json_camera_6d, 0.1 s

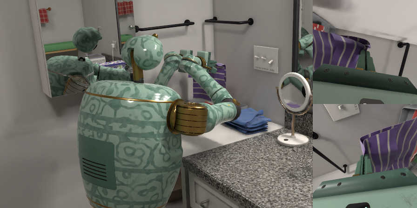R 275 -195 1879, 63 -9 77, -10 98 19, 2. L 201 -220 2006, 60 -9 79, 8 -98 -17, 2. Base. Camera 1508, -7 -96 -28
{"right": {"position": [0.275, -0.195, 1.879], "rotation": [0.774, 0.193, -0.603, -0.095, 0.977, 0.191], "gripper": 0.002}, "left": {"position": [0.201, -0.220, 2.006], "rotation": [-0.794, -0.170, 0.584, 0.082, -0.981, -0.175], "gripper": 0.002}, "base": [0.000, 0.000, 0.000]}

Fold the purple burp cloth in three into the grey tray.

{"right": {"position": [0.271, -0.195, 1.890], "rotation": [0.758, 0.203, -0.620, -0.093, 0.974, 0.206], "gripper": 0.000}, "left": {"position": [0.201, -0.221, 2.021], "rotation": [-0.778, -0.173, 0.604, 0.077, -0.980, -0.181], "gripper": 0.001}, "base": [0.000, 0.000, 0.000]}
